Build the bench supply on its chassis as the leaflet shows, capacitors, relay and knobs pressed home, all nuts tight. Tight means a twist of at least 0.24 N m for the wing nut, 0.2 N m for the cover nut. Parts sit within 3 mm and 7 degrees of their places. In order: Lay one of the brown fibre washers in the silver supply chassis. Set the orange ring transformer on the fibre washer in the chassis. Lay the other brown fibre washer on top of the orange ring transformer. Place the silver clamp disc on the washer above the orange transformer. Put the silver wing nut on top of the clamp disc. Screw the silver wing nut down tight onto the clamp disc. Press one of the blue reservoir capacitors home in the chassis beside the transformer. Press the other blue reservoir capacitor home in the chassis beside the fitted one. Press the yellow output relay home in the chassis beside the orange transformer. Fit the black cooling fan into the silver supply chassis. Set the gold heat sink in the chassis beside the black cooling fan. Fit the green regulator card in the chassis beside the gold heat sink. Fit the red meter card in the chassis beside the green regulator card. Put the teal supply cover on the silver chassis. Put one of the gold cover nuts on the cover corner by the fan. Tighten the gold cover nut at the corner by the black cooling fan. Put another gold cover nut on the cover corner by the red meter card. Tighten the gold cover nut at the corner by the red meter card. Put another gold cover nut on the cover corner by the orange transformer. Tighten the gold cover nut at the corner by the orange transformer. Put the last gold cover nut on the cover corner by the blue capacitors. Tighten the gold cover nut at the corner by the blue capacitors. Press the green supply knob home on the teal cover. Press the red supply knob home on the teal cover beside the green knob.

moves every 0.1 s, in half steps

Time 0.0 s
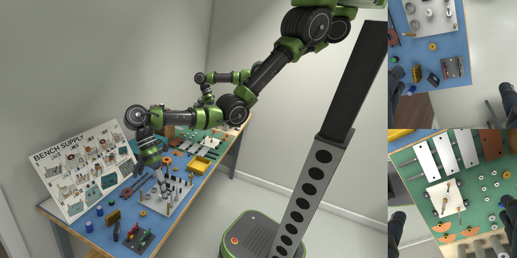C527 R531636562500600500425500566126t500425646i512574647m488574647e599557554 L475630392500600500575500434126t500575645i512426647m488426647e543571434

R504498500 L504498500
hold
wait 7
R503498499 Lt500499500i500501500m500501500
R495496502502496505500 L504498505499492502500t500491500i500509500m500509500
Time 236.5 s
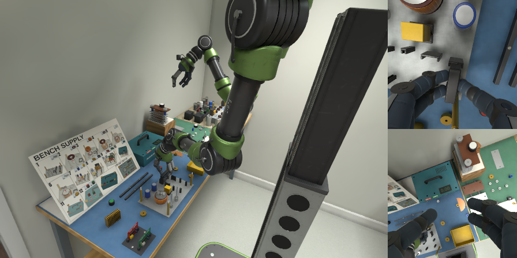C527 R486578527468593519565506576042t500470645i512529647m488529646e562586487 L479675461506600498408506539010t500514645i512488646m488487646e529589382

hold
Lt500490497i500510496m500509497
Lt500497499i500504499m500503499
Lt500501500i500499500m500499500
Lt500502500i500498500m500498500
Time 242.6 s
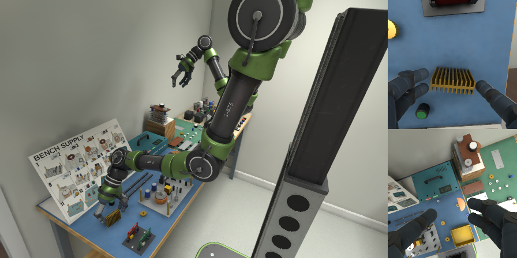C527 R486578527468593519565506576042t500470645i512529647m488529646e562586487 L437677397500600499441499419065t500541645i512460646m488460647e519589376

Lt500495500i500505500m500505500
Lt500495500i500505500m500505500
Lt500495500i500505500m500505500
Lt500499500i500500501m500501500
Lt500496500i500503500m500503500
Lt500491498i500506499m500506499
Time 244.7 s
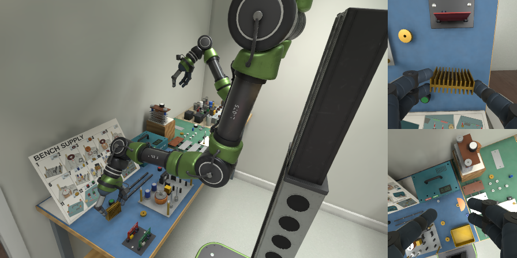C527 R486578527468593519565506576042t500470645i512529647m488529646e562586487 L440662392500600499447499415053t500535645i512465647m488465647e527590372

L535474458500478500500
hold
hold
hold
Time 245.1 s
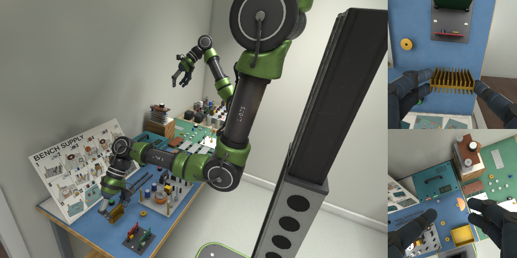C527 R486578527468593520565506576042t500470645i512529647m488529646e562586487 L444659387499600500456499410053t500535645i512465647m488465647e531591370

hold
hold
hold
B499495500
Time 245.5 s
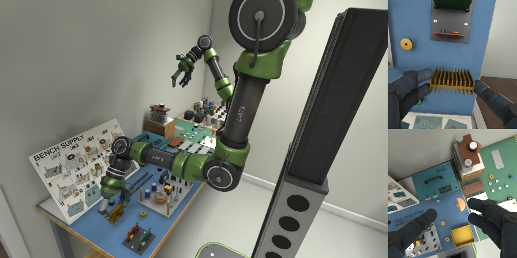C527 R486578527468593519565506576042t500470645i512529647m488529646e562586487 L444659387500600499456499410053t500535645i512465647m488465647e531591370

B498486499
B497474499
L506494506 B496464499
B495455499
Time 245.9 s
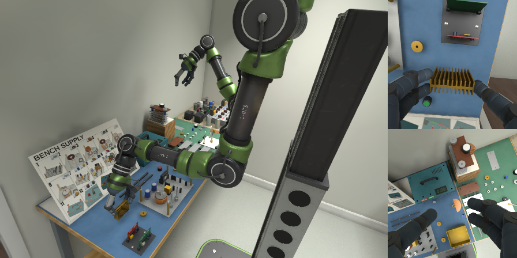C527 R491578534468593520565506576042t500470645i512529647m488529646e568586495 L449660394500600500456500410053t500535645i512465647m488465647e536591378

B494448498
B493442498
B492438498
B492436498
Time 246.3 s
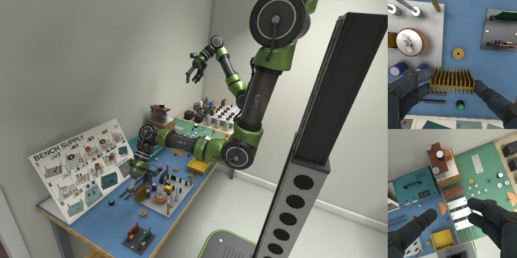C527 R503578553468593520565506576042t500470645i512529647m488529646e581586515 L460659413500600499455499411053t500535645i512465647m488465647e549591399

B492436498
B492437498
B493440498
B494444498
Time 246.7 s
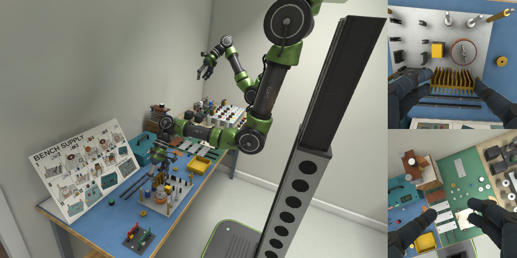C527 R520578579468593520566506575042t500470645i512529647m488529646e596586538 L477659440500600499455499411053t500535645i512465647m488465647e563591421

B494451499
B495459499
B496468499
B497478499
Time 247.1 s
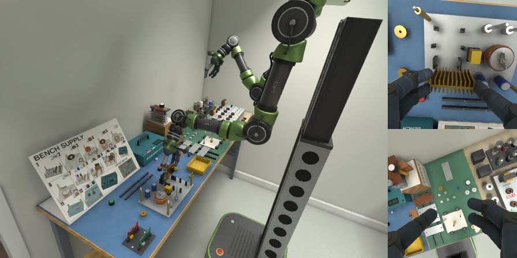C527 R531579595468593520566507575042t500470645i512529647m488529646e606586553 L487659456499600499454499411053t500535645i512465647m488465647e573591437

B498489500
hold
hold
hold
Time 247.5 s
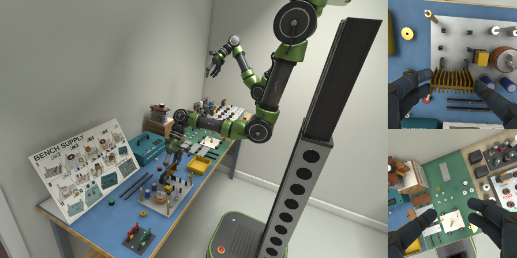C527 R532578597468593520566506575042t500470645i512529647m488529646e608586555 L488659458500600499454499411053t500535645i512465647m488465647e575591439

hold
hold
L503498502
L502510497
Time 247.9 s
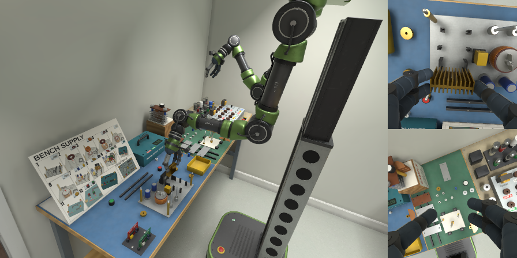C527 R532578597469593520566506575042t500470645i512529647m488529646e608586555 L488659457500600499454499411053t500535645i512465647m488465647e575591439

L501522489
L500532484
L500532484502498501500
L500524488
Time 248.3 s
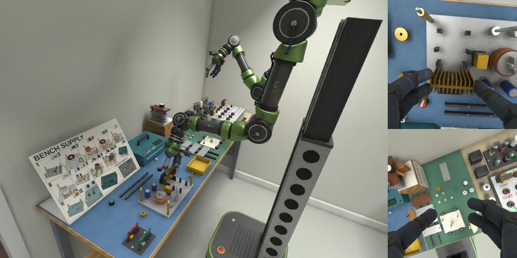C527 R532578597469593520566506575042t500470645i512529647m488529646e608586556 L488663456500600500454499411053t500535645i512465647m488465647e574591439

hold
L501502498500500500500
L503498499
hold
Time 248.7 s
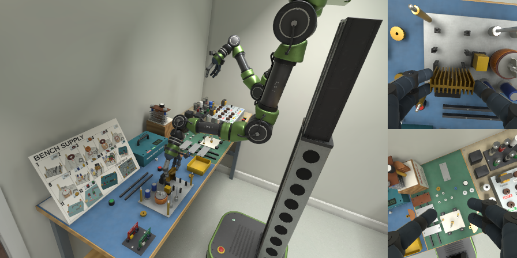C527 R532578597469593520566506575042t500470645i512529647m488529646e608586556 L488665455499600500455500411053t500535645i512465647m488465647e574591439

hold
L500508504
L500514509503500499500
L499518511
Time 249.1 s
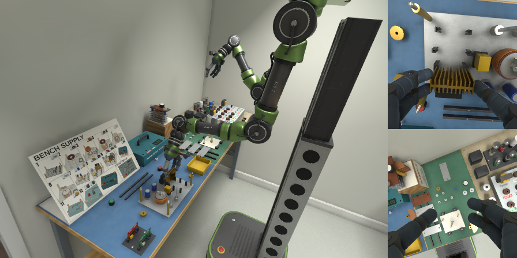C527 R532578597469593520566506575042t500470645i512529647m488529646e608586556 L488666456500600500455500411053t500535645i512465647m488465647e574591439

L501516507
L501514503
L503510499
L503506499
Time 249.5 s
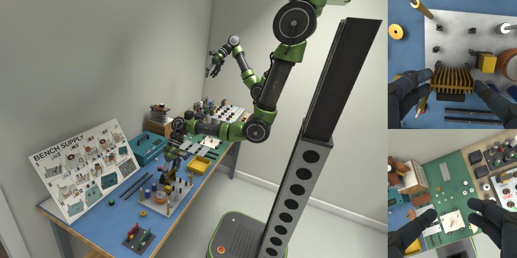C527 R532578597469593520566506575042t500470645i512529647m488529646e608586556 L487669457500600501455501411053t500535645i512465647m488465647e573590440

hold
hold
hold
L501508498
L501520498
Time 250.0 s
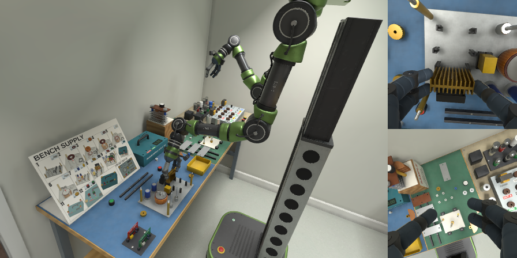C527 R532578597469593520566506575042t500470645i512529647m488529646e608586556 L487669457500600501455501411053t500535645i512465647m488465647e573590440

L501528498
L501530498
L503524499
L503518499
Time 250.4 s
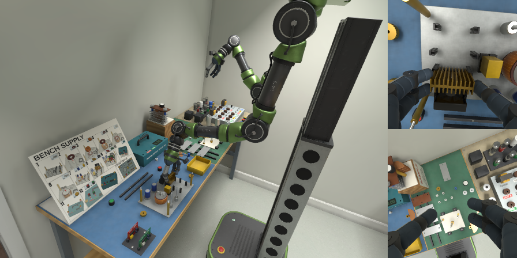C527 R532578597469593520566506575042t500470645i512529647m488529646e608586556 L487674457500600501455501411053t500535645i512465647m488465647e571590441

hold
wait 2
L501502498
Lt500490499i500510498m500510498
hold
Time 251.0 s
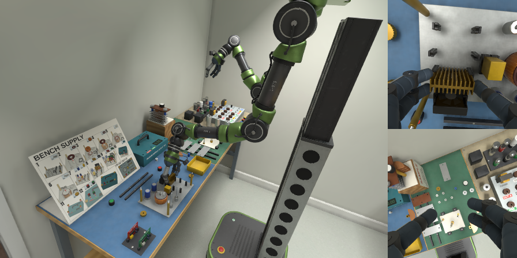C527 R532578597469593520566506575042t500470645i512529647m488529646e608586556 L487675457500600501455501411053t500535645i512465647m488465647e571590441

hold
Lt500495499i500505499m500505499
Lt500499500i500499500m500499500
Lt500501500i500498500m500498500
Lt500503500i500497500m500497500
Lt500504500i500496500m500496500
hold
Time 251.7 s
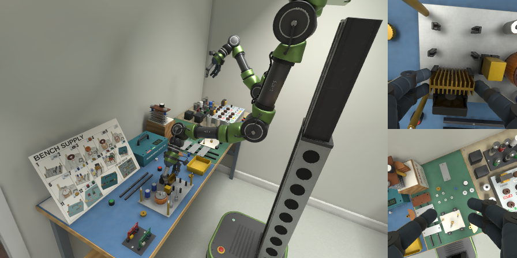C527 R532578597469593520566506575042t500470645i512529647m488529646e608586556 L487676457500600501455501411059t500538645i512462646m488462646e571590441

Lt500503500m500498500
hold
L503494499
L503486499
L503472499
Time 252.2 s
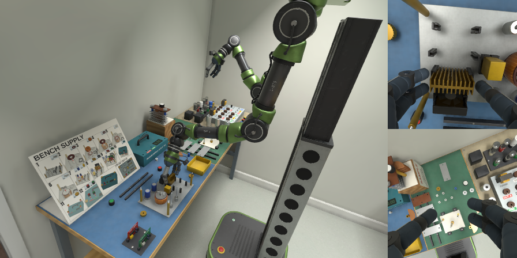C527 R532578597469593520566506575042t500470645i512529647m488529646e608586556 L487675457500600501455501411064t500541645i512460646m488460646e571590441

L502460501
L500454500
L501456498
L501466498
